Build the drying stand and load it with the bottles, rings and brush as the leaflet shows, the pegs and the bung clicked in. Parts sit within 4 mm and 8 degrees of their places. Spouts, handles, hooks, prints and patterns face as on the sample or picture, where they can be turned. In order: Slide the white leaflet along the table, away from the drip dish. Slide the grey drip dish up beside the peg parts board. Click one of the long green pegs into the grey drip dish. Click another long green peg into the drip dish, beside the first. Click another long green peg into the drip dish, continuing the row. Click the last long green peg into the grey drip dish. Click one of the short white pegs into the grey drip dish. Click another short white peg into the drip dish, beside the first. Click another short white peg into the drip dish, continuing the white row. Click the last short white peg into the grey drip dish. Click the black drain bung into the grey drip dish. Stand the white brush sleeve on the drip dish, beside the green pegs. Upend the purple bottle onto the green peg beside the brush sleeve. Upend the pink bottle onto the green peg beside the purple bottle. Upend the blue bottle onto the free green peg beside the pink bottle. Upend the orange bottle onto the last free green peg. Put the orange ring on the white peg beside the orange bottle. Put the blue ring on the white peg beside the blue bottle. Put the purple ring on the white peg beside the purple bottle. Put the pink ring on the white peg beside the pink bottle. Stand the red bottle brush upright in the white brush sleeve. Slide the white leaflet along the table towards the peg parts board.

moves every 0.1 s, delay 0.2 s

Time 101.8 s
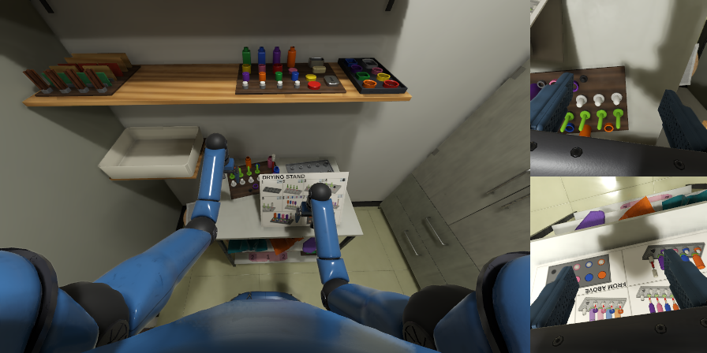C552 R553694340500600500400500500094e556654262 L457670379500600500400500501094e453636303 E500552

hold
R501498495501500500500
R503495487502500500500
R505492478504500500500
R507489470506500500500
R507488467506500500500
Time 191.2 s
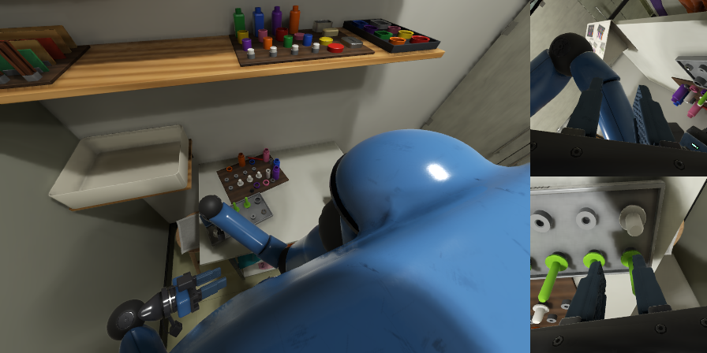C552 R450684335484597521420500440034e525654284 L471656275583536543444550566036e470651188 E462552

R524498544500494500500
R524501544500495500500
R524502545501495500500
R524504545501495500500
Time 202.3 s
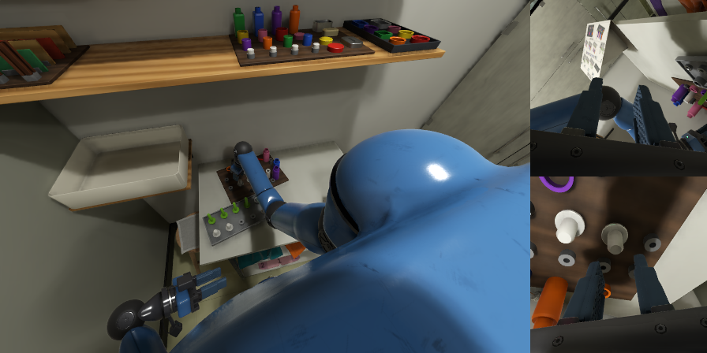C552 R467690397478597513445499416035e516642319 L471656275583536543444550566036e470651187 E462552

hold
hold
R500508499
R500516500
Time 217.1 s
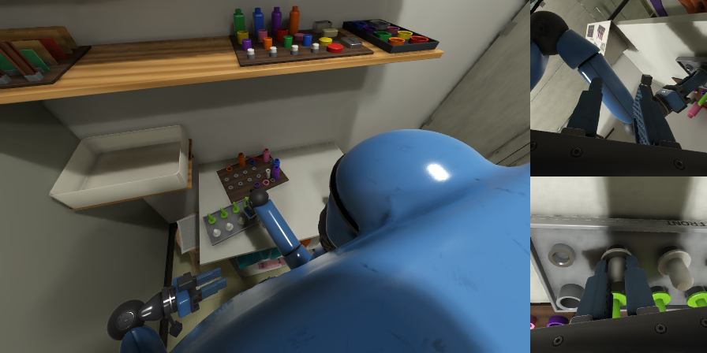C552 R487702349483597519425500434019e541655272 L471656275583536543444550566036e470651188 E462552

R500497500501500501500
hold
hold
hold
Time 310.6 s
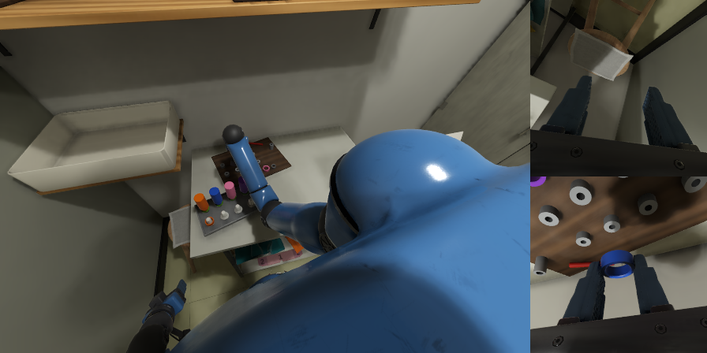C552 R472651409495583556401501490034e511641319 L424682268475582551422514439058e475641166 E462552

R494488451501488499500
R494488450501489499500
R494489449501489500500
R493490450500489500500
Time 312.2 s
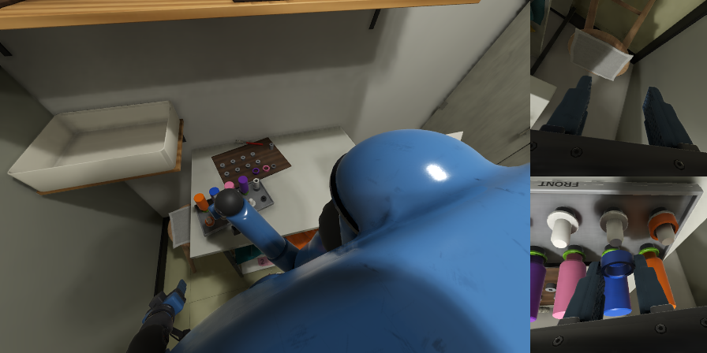C552 R459657334467586538425500434034e533655280 L424682268475582551422514439058e475641166 E462552

hold
hold
R501507500499500499500
R502514500498499499500
R501518500
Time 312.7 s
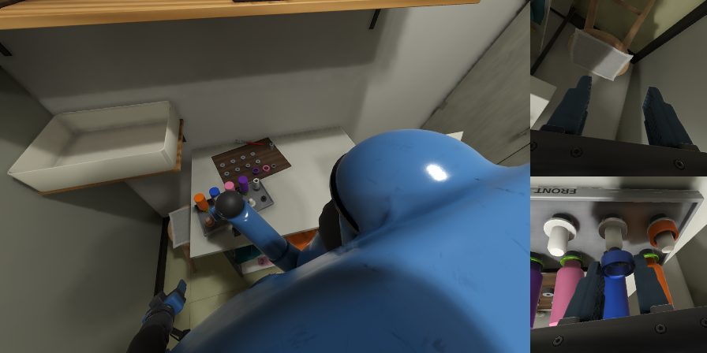C552 R459659333467586538425500434034e534655279 L424682268475582551422514439058e475641166 E462552

R500518500
R500516500
R501512500500500500512
R501506500
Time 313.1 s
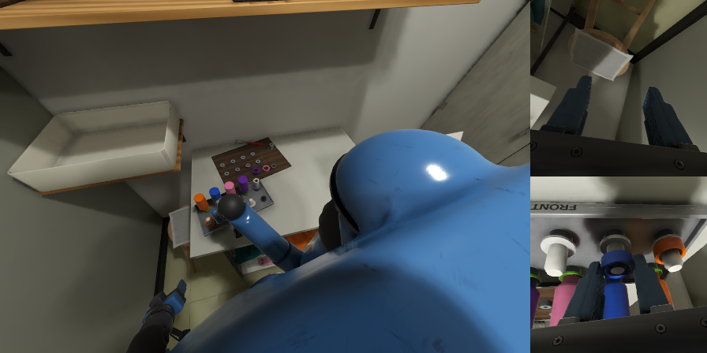C552 R459666333467588536426500433034e538655277 L424682268475582551422514439058e475641166 E462552

R500502500
hold
hold
hold
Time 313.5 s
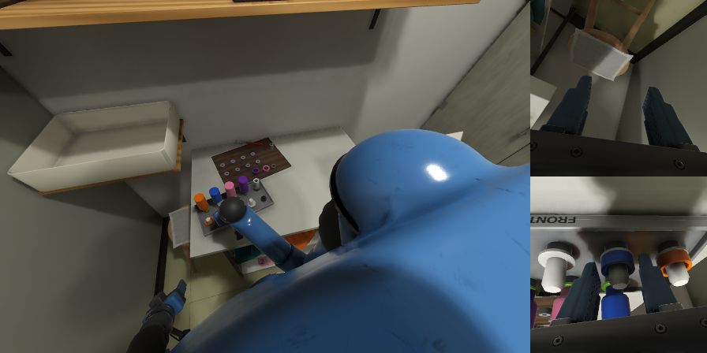C552 R460669333467587536426500433046e539655276 L424682268475582551422514439058e475641166 E462552

R500489500
R500477501
R502466504501500500500
R506460508503500501503
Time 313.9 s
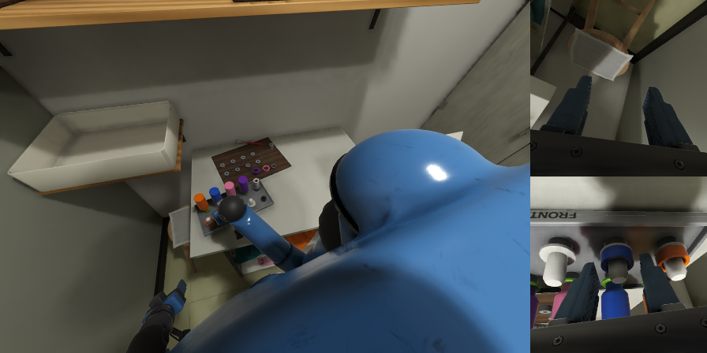C552 R460666333467587536426500433046e538655276 L424682268475582551422514439058e475641166 E462552

R510459517504499503500
R514462527504498503500
R515472536502498504500
R515482543500497504500
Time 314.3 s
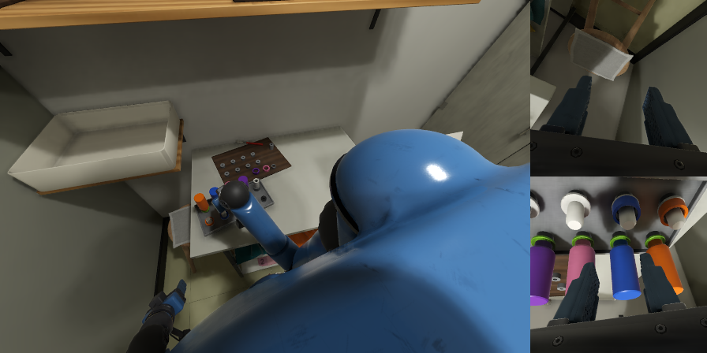C552 R463649339464585539426500432049e531655281 L424682268475582551422514439058e475641166 E462552

R515491548499497503500
R513498549498496503500
R512503549497495502500
R513507549497494501500
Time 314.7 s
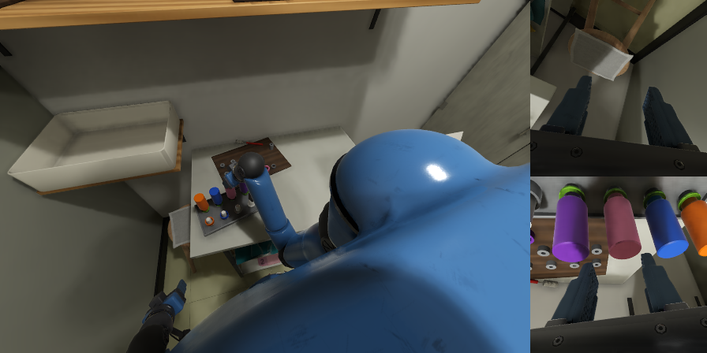C552 R470642359458583537430496429049e526653292 L424682268475582551422514439058e475641166 E462552

R515512547498493500500
R517516545499492498500
R520521540501490496500
R524525535502488495500
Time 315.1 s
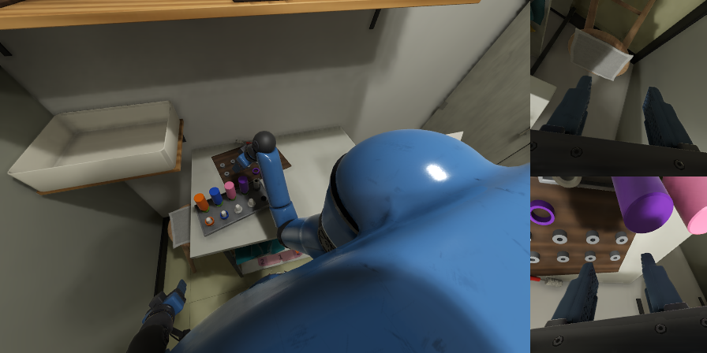C552 R476646380454584529438492422049e525650306 L424682268475582551422514439058e475641166 E462552

R525528525502488496500
R522529516503490496500
R515525508503494497500
R507519503502497499500
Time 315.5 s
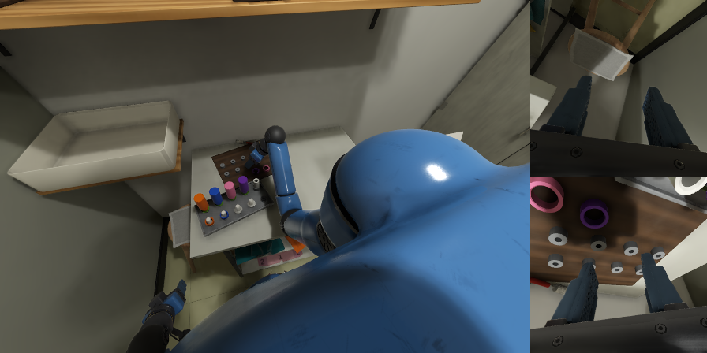C552 R486658394454586522452497412049e528647313 L424682268475582551422514439058e475641166 E462552

R502510501
R500503500500500499500
R500500500
hold
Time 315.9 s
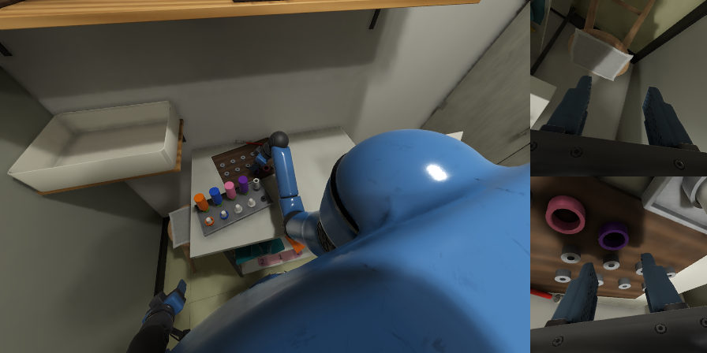C552 R489665396455586522456500410049e530648312 L424682268475582551422514439058e475641166 E462552

R500501500
R501510500
R501520499
R501521499
R500517500
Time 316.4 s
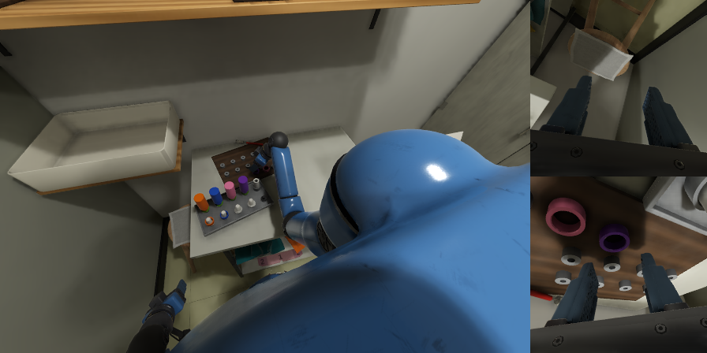C552 R489667396455587522456500410049e530648311 L424682268475582551422514439058e475641166 E462552

R500510500
hold
hold
R500499500500500500480
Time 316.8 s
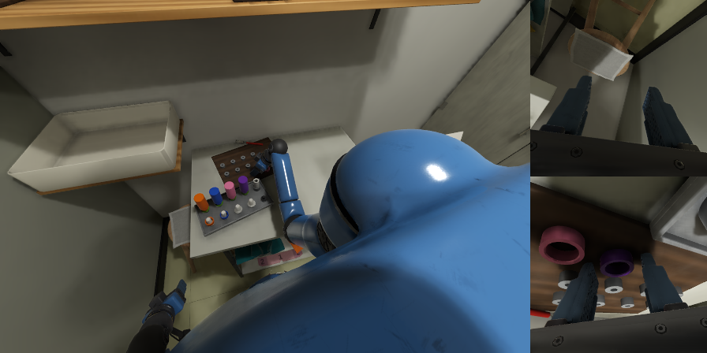C552 R490674396455587522456500410049e531649309 L424682268475582551422514439058e475641166 E462552

hold
hold
R500500500
hold
hold
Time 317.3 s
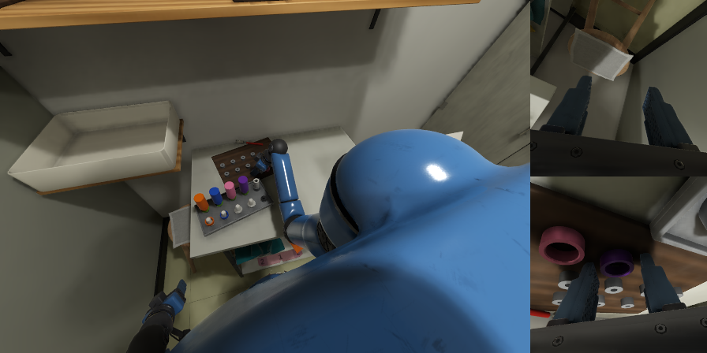C552 R490674396455587522456500410040e531649309 L424682268475582551422514439058e475641166 E462552

hold
R500500500500500500493
R500500500500500500504
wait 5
R501489499
R502477497501501500500
R507468488502503500500
R512464477502505500500
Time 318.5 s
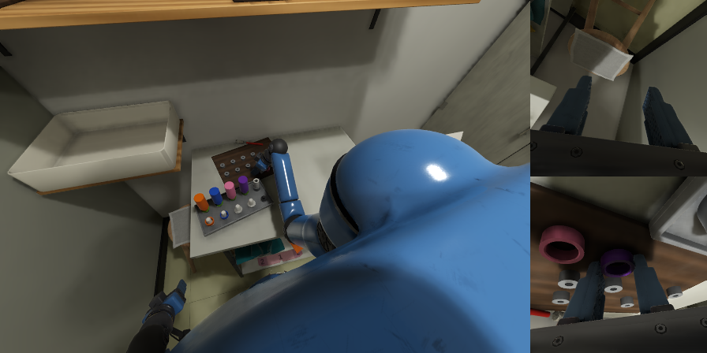C552 R490672395455587522456500410034e531649309 L424682268475582551422514439058e475641166 E462552

R514466466503506499500
R512473458504507499500
R506483452503507501500
R499491449500505503500
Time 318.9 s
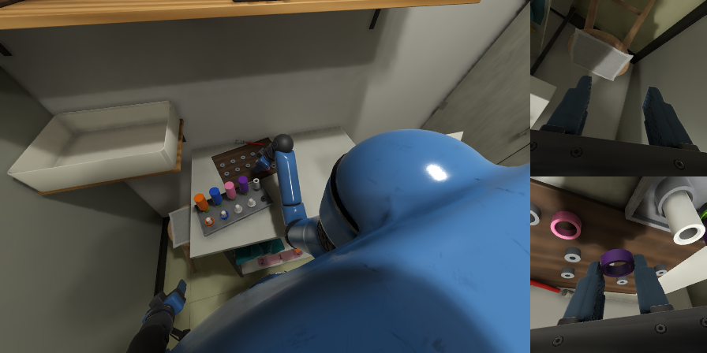C552 R494657386458586529450504414034e532651304 L424682268475582551422514439058e475641166 E462552

R491497448498503504500
R484500449496501504500
R481505456495499501500
R482510465496497498500
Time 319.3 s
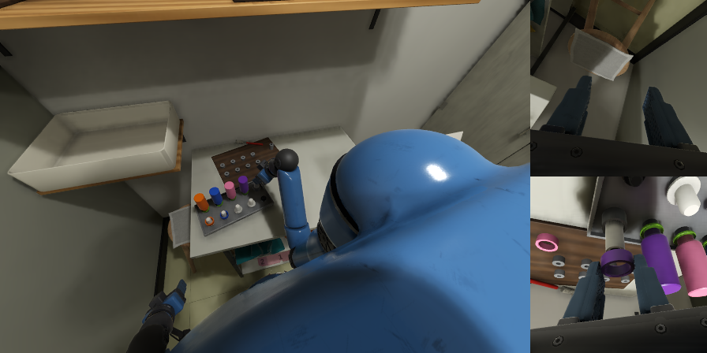C552 R494652364457584534443504418034e535655286 L424682268475582551422514439058e475641166 E462552

R487514478497497497500
R493515489
R497509496499500499500
R500503499
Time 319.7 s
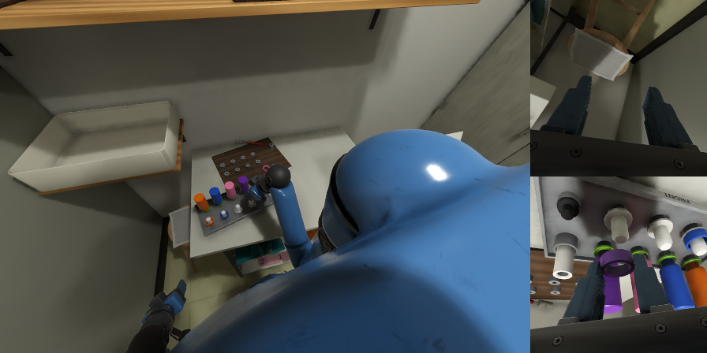C552 R487656349458586528445500417034e538655276 L424682268475582551422514439058e475641166 E462552

hold
hold
R500506500
R500513500
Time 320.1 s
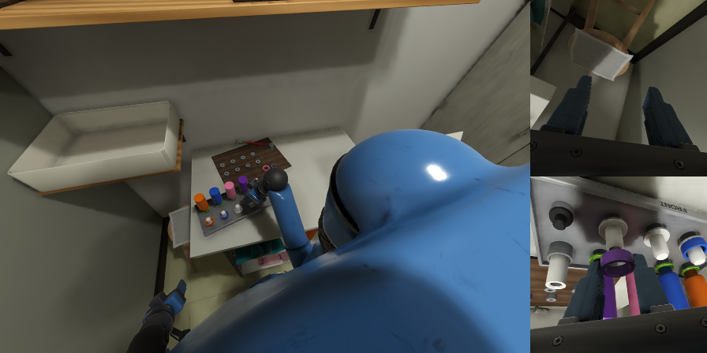C552 R486658348459587527445500417034e539655274 L424682268475582551422514439058e475641166 E462552

R500517500
R500519500
R500517500
R501512500500500500512
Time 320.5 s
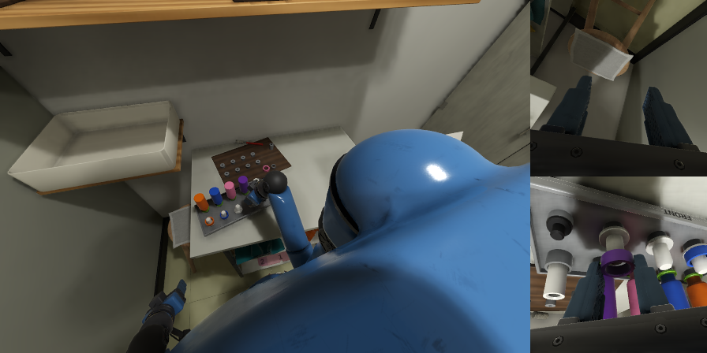C552 R486663348459587527445500417034e540655271 L424682268475582551422514439058e475641166 E462552

R501506500
hold
hold
hold
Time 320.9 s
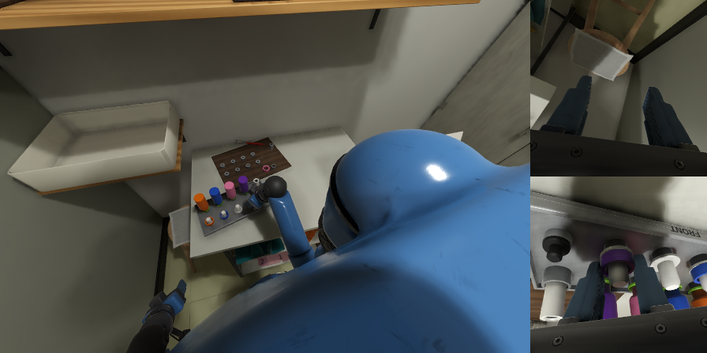C552 R487669348459587527445500417034e542655268 L424682268475582551422514439058e475641166 E462552

hold
hold
hold
R499489500
R500478501
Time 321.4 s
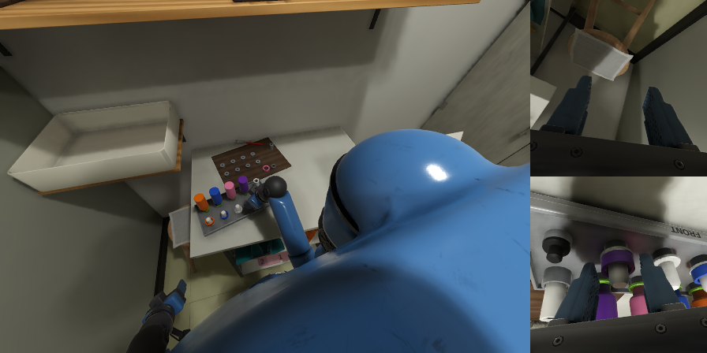C552 R487669348459587527445500417046e542655268 L424682268475582551422514439058e475641166 E462552

R503476505500499500500
R506478510501498500503
R513482522502498500500
R520487535502497499500
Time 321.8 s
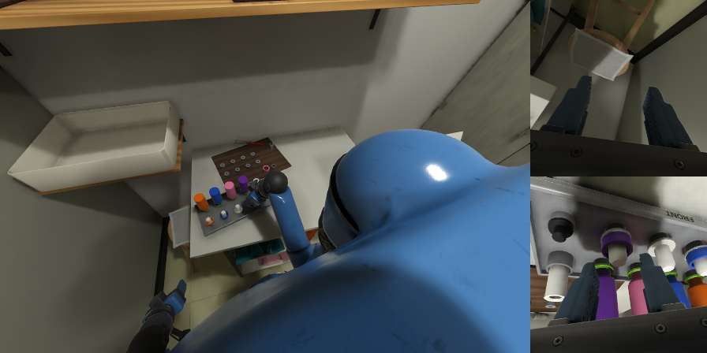C552 R487662349459587527445500416046e539655273 L424682268475582551422514439058e475641166 E462552

R523491543503495498500
R522495547503494498500
R518500549501493499500
R514504550499492500500
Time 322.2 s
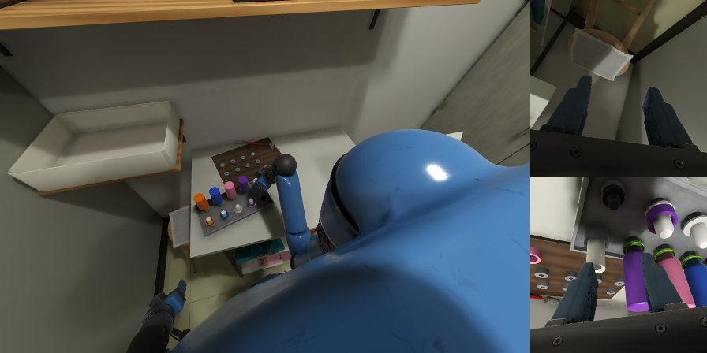C552 R495655363458586528450504413049e535655286 L424682268475582551422514439058e475641166 E462552

R509508549498493501500
R505510547497493501500
R503510540498493501500
R502511532499495501500
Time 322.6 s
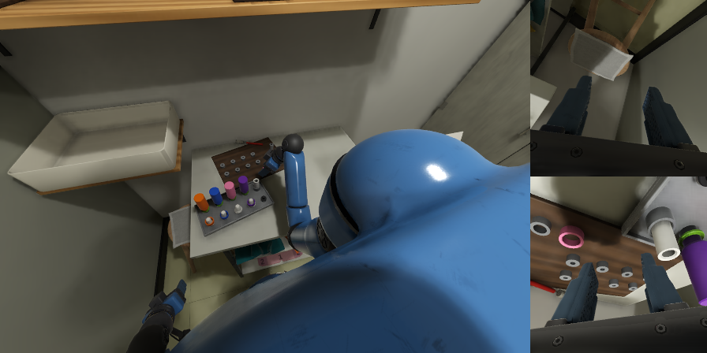C552 R501657385455586522460503408049e535650306 L424682268475582551422514439058e475641166 E462552

R501513520500497500500
R500514509
R499509502
R499503500500500500500
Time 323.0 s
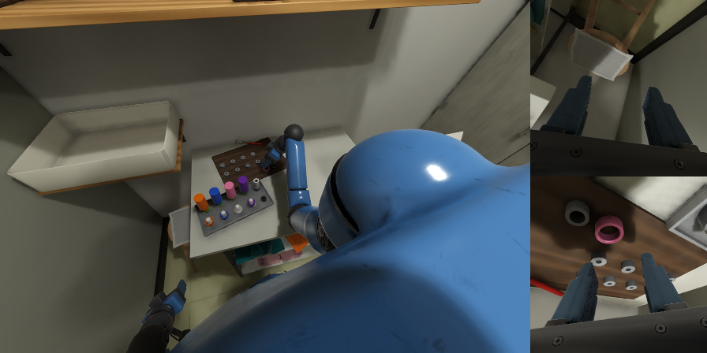C552 R502662399452586516468500405049e535645318 L424682268475582551422514439058e475641166 E462552

hold
R500500500
R500502500
R501510499
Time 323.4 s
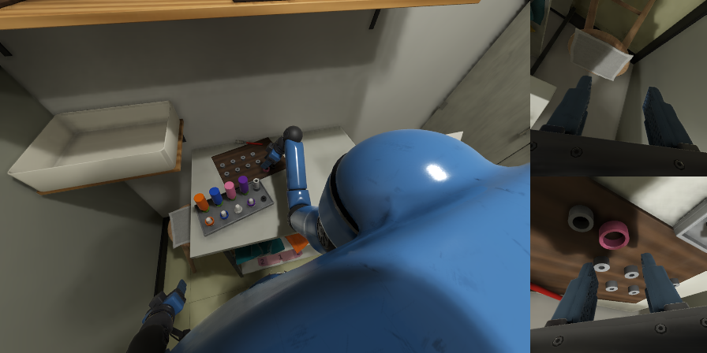C552 R502665400452586516469500405049e535646318 L424682268475582551422514439058e475641166 E462552

R501519499
R501522500
R500519500
R500510500
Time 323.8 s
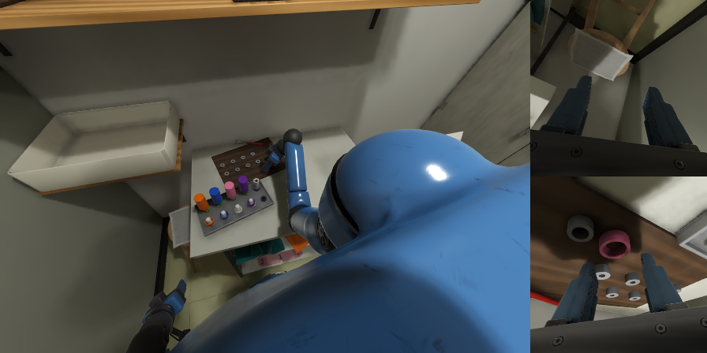C552 R502669400452587516469500405049e535646316 L424682268475582551422514439058e475641166 E462552

R500502500
hold
R500500500500500500480
R500500500
hold
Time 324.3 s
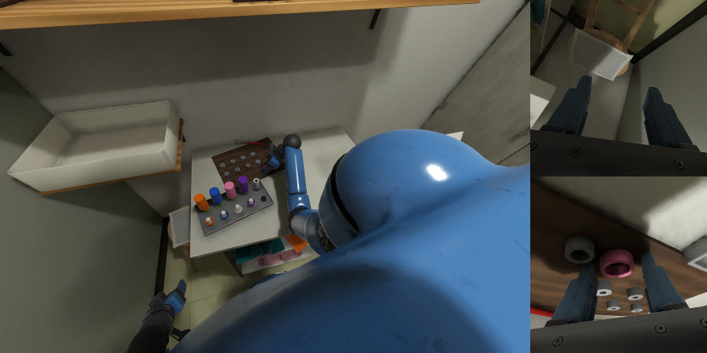C552 R503674400452586516469500405049e535647315 L424682268475582551422514439058e475641166 E462552

hold
hold
hold
hold
hold
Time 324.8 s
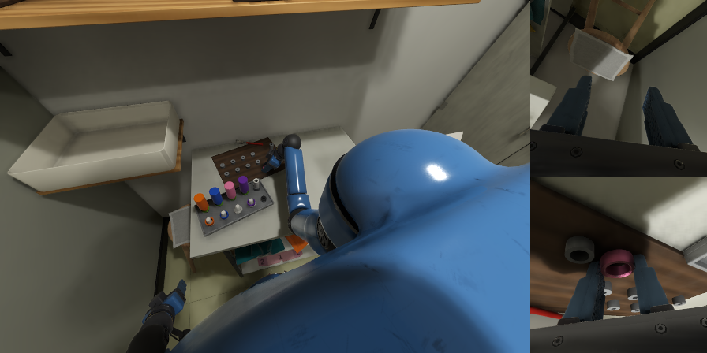C552 R503674400452586516469500405034e535647314 L424682268475582551422514439058e475641166 E462552

R500499500500500500494
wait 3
R500489500
R499477500501501500500
R496464499503503502500
R492457495504505505500
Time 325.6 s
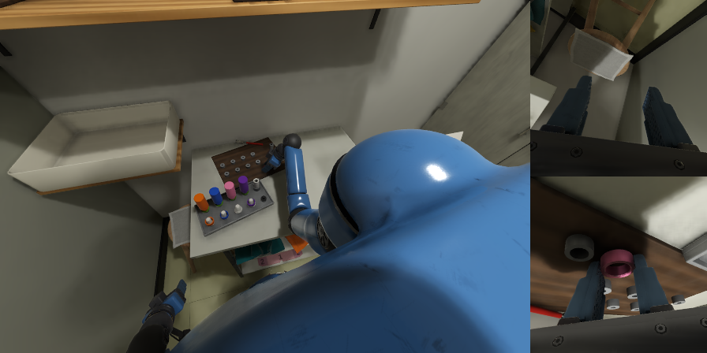C552 R502672400452586516469500405034e535647315 L424682268475582551422514439058e475641166 E462552

R490458488504507506500
R489465480504508506500
R487473468503510505500
R486480459502512504500
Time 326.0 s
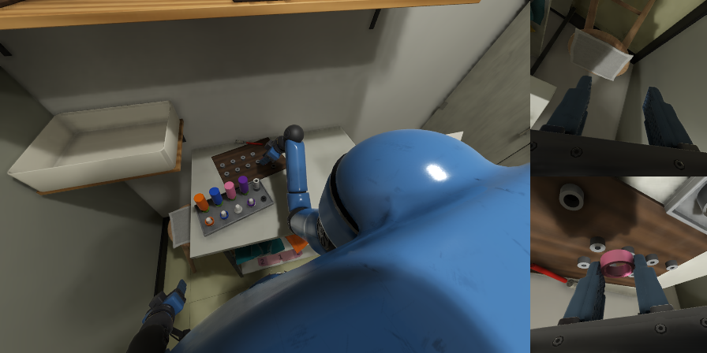C552 R500655397449583524461503408034e535647314 L424682268475582551422514439058e475641166 E462552

R484485455500512504500
R483488455499511502500
R480490456499510500500
R476491457498509499500
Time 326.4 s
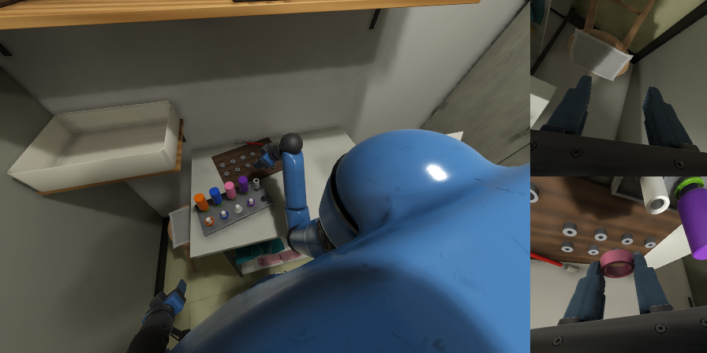C552 R494645381449578536446503416034e533652300 L424682268475582551422514439058e475641166 E462552

R474496458497508497500
R473502459496507496500
R476512460495507496500
R480522463495506497500
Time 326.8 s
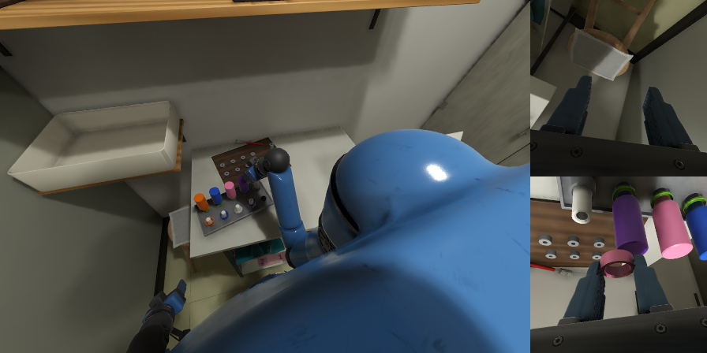C552 R484642361457580541434503425034e532654289 L424682268475582551422514439058e475641166 E462552

R486528469495505498500
R491529477496503498500
R495525486497502499500
R497519493
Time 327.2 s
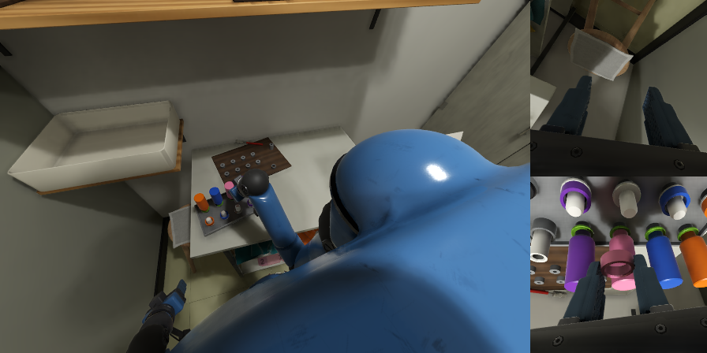C552 R475650345465585539427501432034e535655280 L424682268475582551422514439058e475641166 E462552

R499510497
R500503499
hold
hold
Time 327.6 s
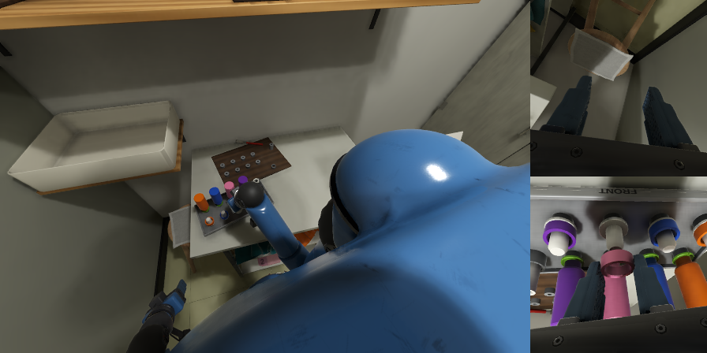C552 R473659341467586538425500434034e540655275 L424682268475582551422514439058e475641166 E462552

R500506500
R500513501
R500517500
R500518500
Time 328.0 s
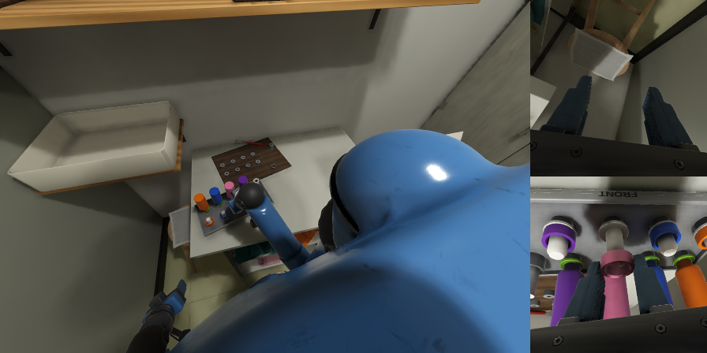C552 R473661341467586538425500433034e540655274 L424682268475582551422514439058e475641166 E462552

R500516500
R501513500500500499512
hold
R500501500
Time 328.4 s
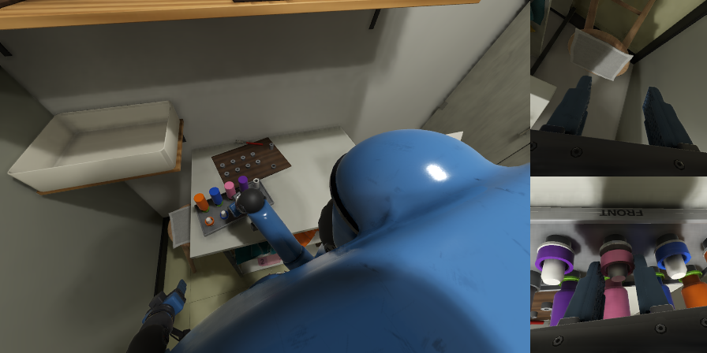C552 R473668341467586538425500433034e544655271 L424682268475582551422514439058e475641166 E462552

hold
hold
hold
R500490500
R500480500
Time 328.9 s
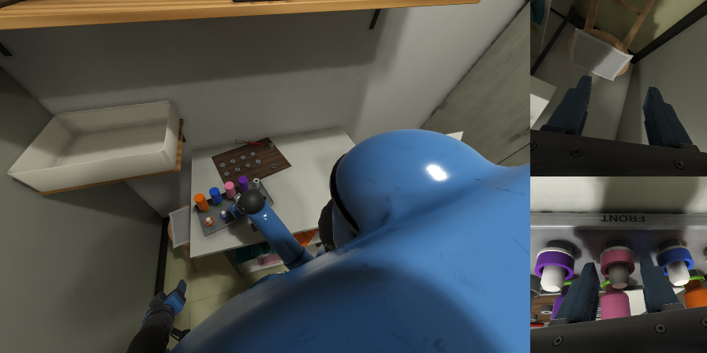C552 R473669341467587538425501433046e544655270 L424682268475582551422514439058e475641166 E462552

R503477502499500500500
R509478506499499500500
R520482513499497500500
R529485521500494500475
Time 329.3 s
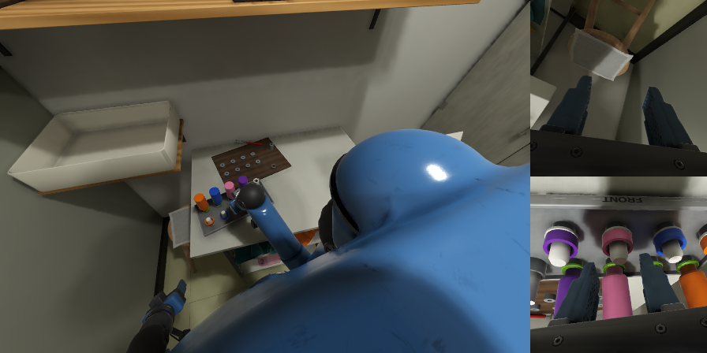C552 R474661342467587537426500433046e541655273 L424682268475582551422514439058e475641166 E462552

R535486528501492500500
R536488532503491499500
R530489536505490498500
R521490539506490497500
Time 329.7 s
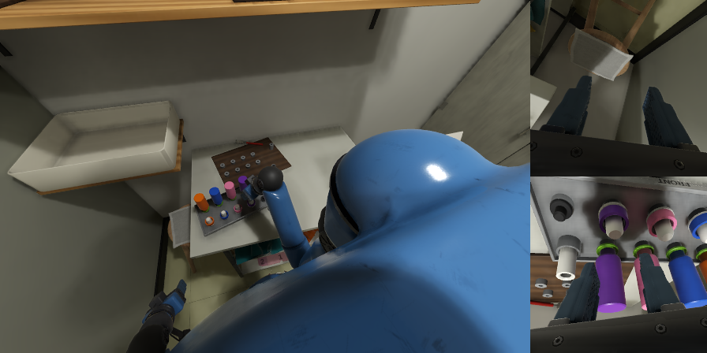C552 R487654352463586534433500426046e537655277 L424682268475582551422514439058e475641166 E462552

R509495542504492495500
R498500544502494494500
R490503546499495493500
R486505547497496493500
